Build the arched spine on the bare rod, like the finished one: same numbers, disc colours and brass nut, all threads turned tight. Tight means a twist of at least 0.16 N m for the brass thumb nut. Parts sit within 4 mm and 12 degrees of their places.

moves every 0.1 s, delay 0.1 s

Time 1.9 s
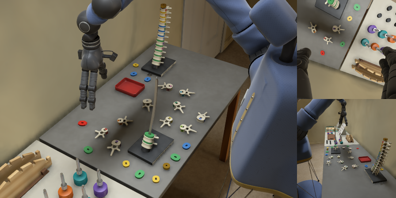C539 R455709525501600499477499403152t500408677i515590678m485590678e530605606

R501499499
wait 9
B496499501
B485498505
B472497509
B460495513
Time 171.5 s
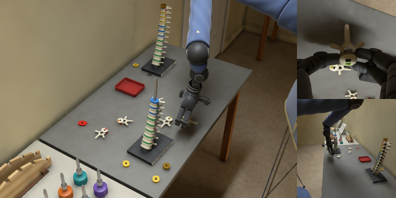C539 R542783567482598501467495406026t500476657i515525659m485523659e566648659

R490442489500482499500e519464507
R489442489500480500500e520468507
R488442488500480500500e520469507
R488442488500480499500e519470505
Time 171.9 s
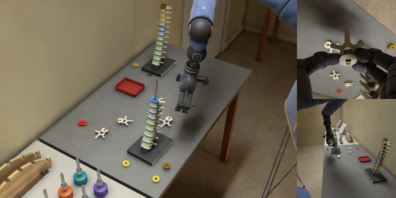C539 R537758562482598496495495400026t500476657i515525659m485523659e573632662

R488441488500480499500e519471503
R489442487500481499500e518472503
R488444487500481499500e515475499
R487446486500480499500e511477496
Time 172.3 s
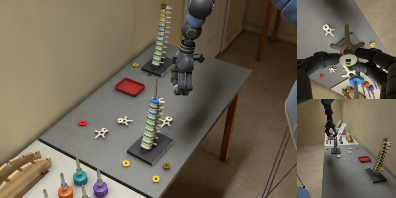C539 R531733557485598490525494403026t500476657i515525659m485523659e581617662

R485449485500480499500e507478492
R483453482500481499500e502480488
R479462478500482499500e495483482
R475470475500482499500e489485477
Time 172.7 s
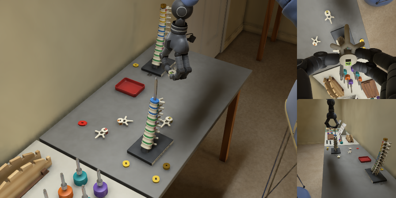C539 R524711551490599486553493415026t500476657i515525659m485523659e584606657

R472482472500483499500e482491473
R472493472500485500500e478497472
R479499478500490500500e482500479
R488499486500494501500e489501488
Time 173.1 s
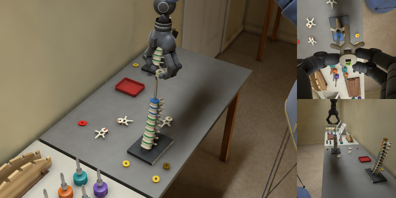C539 R511705539496599484572492431026t500476657i515525659m485523659e577601645

R495498493500497501500e495502495
R498498496e497502498
Re499502500
R500499498500500501500
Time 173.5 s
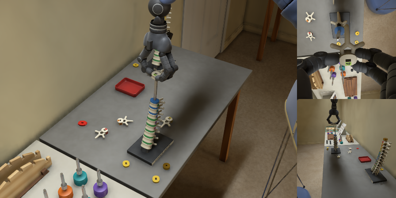C539 R509705537496599484575492434026t500476657i515525659m485523659e573601640

hold
hold
hold
R501500505500500499500t500505499i500493497m500495498
R502501512
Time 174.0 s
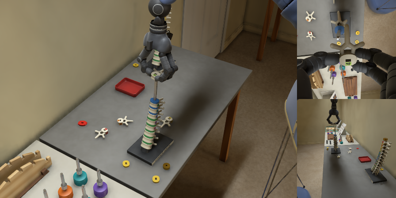C539 R508705537496599484575492434026t500476657i515525659m485523659e573601640

R502503517500500499500
R502504517
R502504512
R502504506
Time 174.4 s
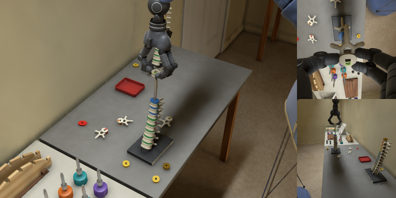C539 R509707544497599483575491434025t500476658i515525659m485522659e576603645

R501505501501500500500
R501505499
R501505499
R501506499e498503500
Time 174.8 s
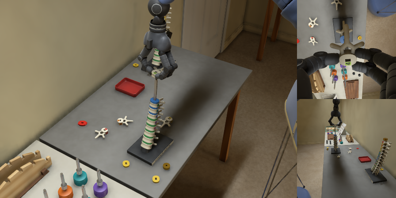C539 R509709545497599484575491434025t500476658i515525659m485522659e576604647

R501507499e498503501
R501508498
R501511499499500501500
R501514499498500501500
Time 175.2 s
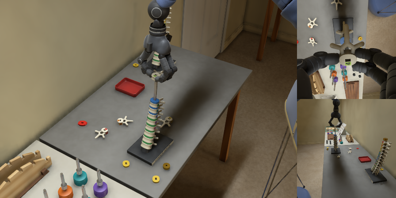C539 R509713546497599484575491434025t500476658i515525659m485522659e575605647

R501518499497500502500
R500523498496500503500
R500528498496500503500e498522514
R500531497495500503500e498524514
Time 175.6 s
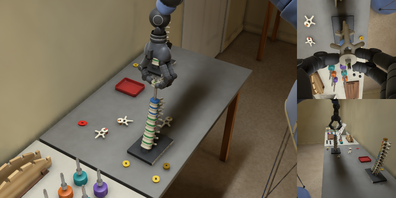C539 R509722545494598480575491434025t500476658i515525659m485522659e574612651

R499528497495500504500
R500523497496500503500
R500515497498500502500
R500508498t500504498i500494498m500497499
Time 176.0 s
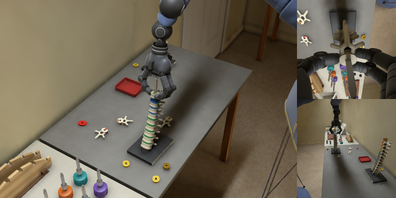C539 R508735544490596474575490435025t500476658i515525659m485522659e573622656

Rt500502500i500498500m500499500
Rt500499500i500501500m500501500
Rt500498500i500502500m500502500
Rt500496500i500504500m500503500
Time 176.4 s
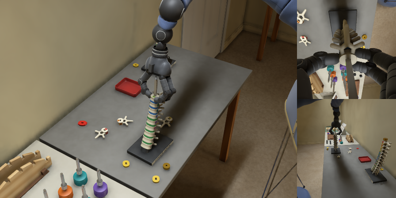C539 R508737544489596473575490435026t500475658i515525660m485523660e572623656

hold
hold
Rt500498500i500499500m500502500
Ri500499500m500502500
hold
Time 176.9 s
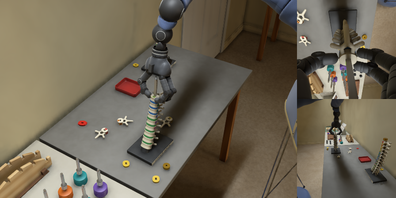C539 R508737544489596473575490435034t500471658i515529660m485526660e572623656

hold
Rm500501500
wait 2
R502492501
R502484501
R501476494502497499500
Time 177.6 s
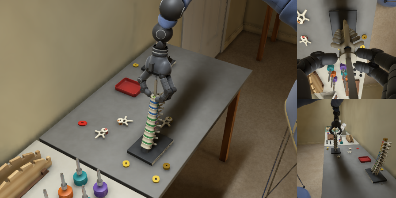C539 R508735545489596473575490435035t500471658i515528660m485528660e573623657

R498475483504493498500
R493484467507490498500e472494462
R490495456509488498500e459504448
R487505453510487498500
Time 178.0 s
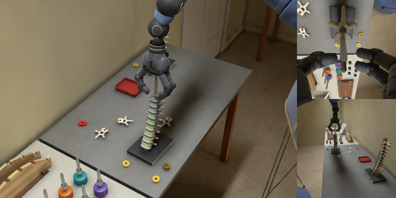C539 R506727535495598479582492444035t500471658i515528660m485528660e568618647

R485512454510487499500
R485521459509489500500
R484530469507491500500
R483537481505493500500e478516460
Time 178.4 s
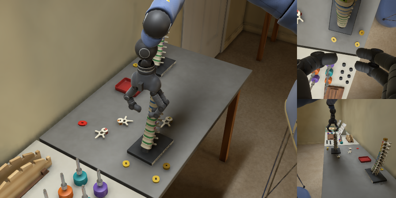C539 R499735517500600492591497459035t500471658i515528660m485528660e551617619

R484540489503495501500e483519473
R485539495502496501500
R487539498502498501500
R487539500501499501500e486535493
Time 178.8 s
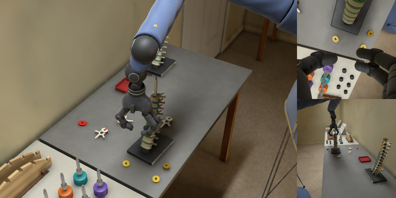C539 R491753513501600497594498466035t500471658i515528660m485528660e542625605

R488539501501498501500
R487539502
R488537501501499501500
R488537502
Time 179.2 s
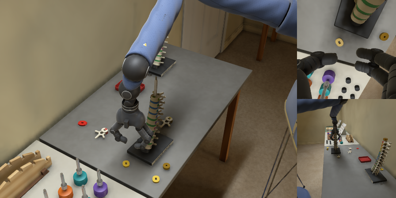C539 R485771514501600499595499468035t500471658i515528660m485528660e537638601

R488537501501499501500
R489533501e493523489
R492524501e496516494
R496513501
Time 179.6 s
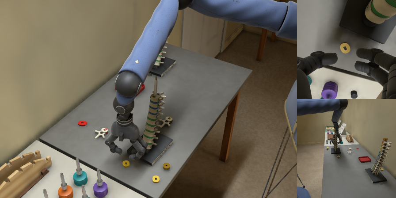C539 R480786515501600500595499469035t500471658i515528660m485528660e533649597

R500504499
R501499499
R501499499
hold
hold
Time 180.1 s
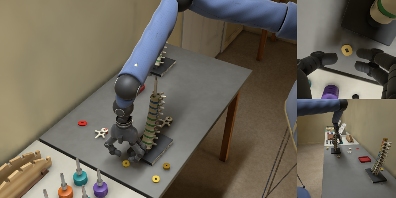C539 R480789515500600500595500469035t500471658i515528660m485528660e533651596

R500503499
R501508499
R501514498
R500517498
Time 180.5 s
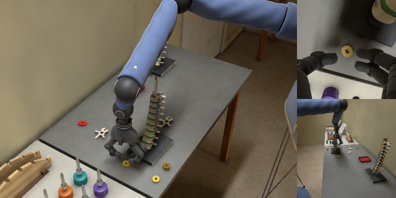C539 R480792515500600500595500469035t500471658i515528660m485528660e533653596

R500517499
R501515499
R501510499
R501505500
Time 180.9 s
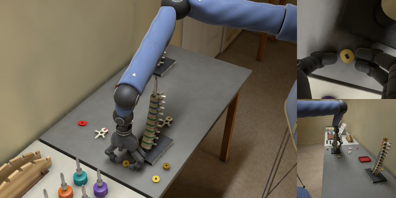C539 R480799515501600500595499469035t500471658i515528660m485528660e531658595

R501502500
hold
Rt500504501i500497501m500497501
Rt500511501i500489501m500489501
Rt500502499i500499500m500499500
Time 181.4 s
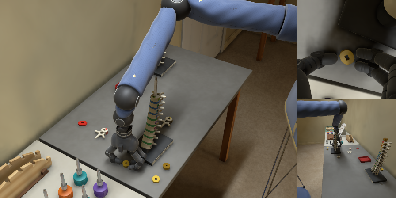C539 R480800515500600500595500469034t500471658i515528659m485528659e531659595

Rt500503498i500497499m500497499
Rt500504497i500497498m500497498
hold
hold
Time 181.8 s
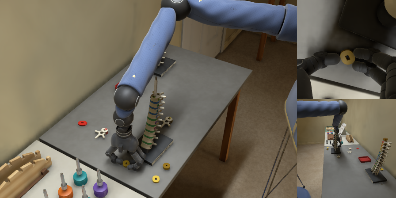C539 R479800515500600500595500469023t500477657i515522659m485523659e531660595

Rt500504499i500496499m500497499
Rm500496499
R501498499
R501492499t500504499
R501482499t500505499
R503467500500499501500t500503499i500497499m500497499e503478502
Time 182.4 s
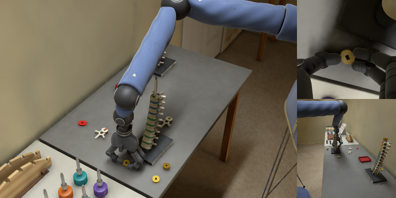C539 R480798515500600500595500469021t500478658i515521659m485521659e531659595

R507456501500497500500
R514448501500493500500
R520446502500490499500t500504498i500496499
R522445504500489499500m500496499e513461514
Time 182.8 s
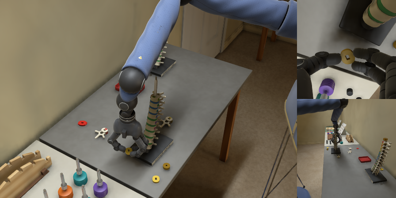C539 R484779516499600499597501476021t500478658i515522659m485521659e534646599

R524444503500488499500t500505498e515460514
R525444503500487499500i500495498e516462514
R525444503500487499500m500495498e518462514
R524444504500487499500e519464514
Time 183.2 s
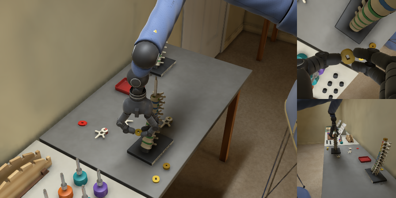C539 R494755517499600499600501495020t500479658i515522660m485521660e542628606

R524444504500487498500e520465513
R524445504500487498500e521466512
R524446504500487499500e522467512
R523448506500487499500e523469513
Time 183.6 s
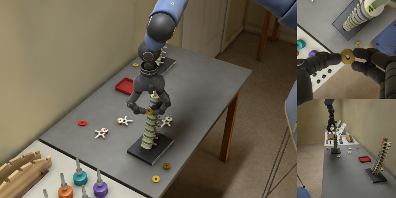C539 R504730520500600498599500514020t500479658i515521660m485521660e551611613

R521449510500487498500e524471515
R517455516500487498500e525475518
R513462523500488499500
R506476531500490499500
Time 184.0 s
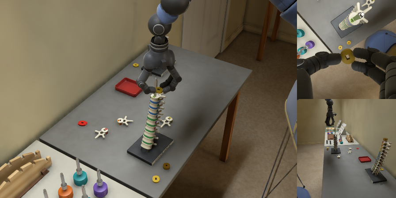C539 R512710526501600497594500533020t500479658i515521660m485521660e563597620

R499488536500492498500
R496497528500494498500
R497499517
R499498508501499500500m500496498
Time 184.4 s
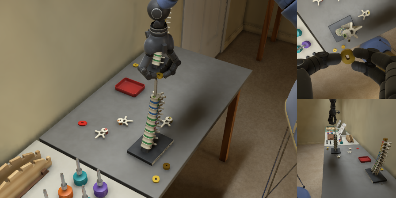C539 R512706539503600496590499544020t500479658i515521660m485521660e571595630

R501498503t500504499i500496499e502497501
hold
hold
hold
